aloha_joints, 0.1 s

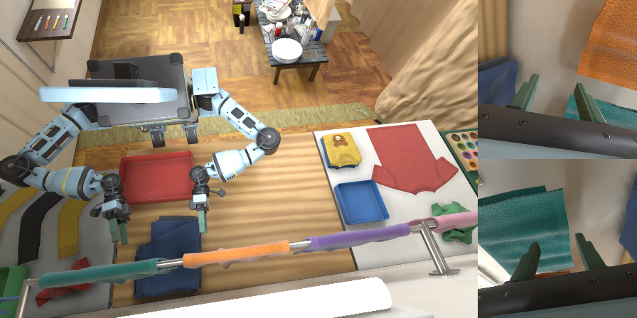R joints 129 38 -104 121 -7 -70 12, 632 -96 1026, 98 22 4, 4 1 -100, 56. L joints 120 46 -100 123 -5 -77 8, 630 175 968, 100 -2 -9, 9 0 100, 56. Torso joints 320. Base. Camera 773 268 1835, -43 8 -90, 15 99 2
[2.096, 0.798, -1.738, 2.150, -0.086, -1.336, 0.133, 0.51, 2.252, 0.670, -1.809, 2.108, -0.130, -1.225, 0.216, 0.51, 0.320, 0.000, 0.000, 0.000]

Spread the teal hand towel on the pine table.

[2.092, 0.793, -1.738, 2.147, -0.100, -1.339, 0.138, 0.51, 2.249, 0.667, -1.811, 2.105, -0.139, -1.231, 0.216, 0.51, 0.320, 0.000, 0.000, 0.000]
